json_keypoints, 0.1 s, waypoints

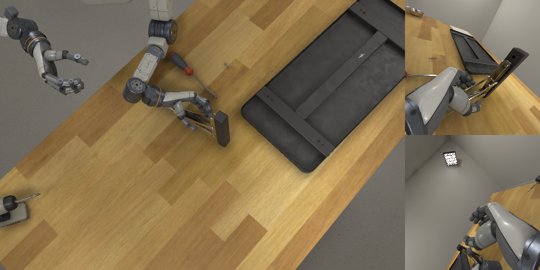R 467 -1 330, 22 98 0, 98 -22 0, 40, tips 15 19 124, 21 74 125, 4 75 126, -12 75 122, -28 77 109. L 509 291 63, 68 54 -50, 62 -78 0, 44, tips 15 -18 124, 21 -77 125, 4 -79 125, -12 -81 121, -27 -82 109. Camera 956 315 1205, -33 -2 -94, 4 100 -3
{"right": {"points": [440.4, -118.1, 330.3, 437.2, 5.5, 330.1, 495.8, -7.5, 330.3], "thumb": [15.1, 19.4, 124.4], "index": [20.8, 74.3, 125.1], "middle": [4.0, 74.7, 125.7], "ring": [-12.2, 75.0, 121.7], "little": [-27.6, 76.8, 109.3]}, "left": {"points": [427.9, 226.3, 123.2, 529.3, 265.5, 63.2, 489.3, 316.1, 63.2], "thumb": [14.9, -18.4, 123.7], "index": [21.0, -77.1, 125.1], "middle": [4.0, -78.6, 125.1], "ring": [-12.2, -80.7, 121.2], "little": [-27.0, -81.5, 109.0]}}

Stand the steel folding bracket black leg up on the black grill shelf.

{"right": {"points": [440.1, -118.1, 330.6, 437.4, 5.6, 329.9, 495.5, -7.5, 330.5], "thumb": [15.2, 19.1, 124.4], "index": [21.3, 74.3, 125.2], "middle": [4.2, 73.5, 124.8], "ring": [-12.3, 75.3, 121.6], "little": [-27.5, 77.5, 109.3]}, "left": {"points": [426.4, 226.7, 123.1, 525.9, 268.0, 63.3, 491.9, 312.4, 63.5], "thumb": [14.9, -23.0, 124.3], "index": [21.0, -72.1, 125.0], "middle": [4.0, -73.6, 124.9], "ring": [-12.2, -76.2, 121.2], "little": [-27.5, -75.5, 109.0]}}
